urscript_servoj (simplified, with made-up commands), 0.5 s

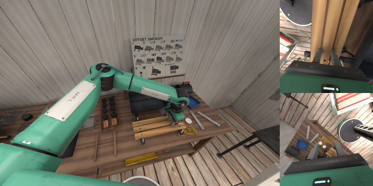R joints 142 81 -111 116 -69 114 -31, 406 -453 437, 0 -1 -100, -94 35 0, 52. L joints 95 -4 -106 88 -85 74 19, 485 -156 150, -1 0 -100, 95 32 0, 31. Torso joints 635. Base. Head 6 41. Camera 139 5 674, 75 8 -66, 10 -99 0
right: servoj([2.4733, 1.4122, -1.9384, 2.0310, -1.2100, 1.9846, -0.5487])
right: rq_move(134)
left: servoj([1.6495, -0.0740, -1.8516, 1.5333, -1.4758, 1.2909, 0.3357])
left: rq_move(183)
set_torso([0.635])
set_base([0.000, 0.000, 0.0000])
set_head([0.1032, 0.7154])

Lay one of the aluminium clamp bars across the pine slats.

right: servoj([2.4589, 1.4118, -1.9441, 2.0277, -1.2226, 1.9697, -0.5481])
right: rq_move(161)
left: servoj([1.6588, -0.0648, -1.8430, 1.5408, -1.4667, 1.3006, 0.3232])
left: rq_move(157)
set_head([0.1020, 0.7159])
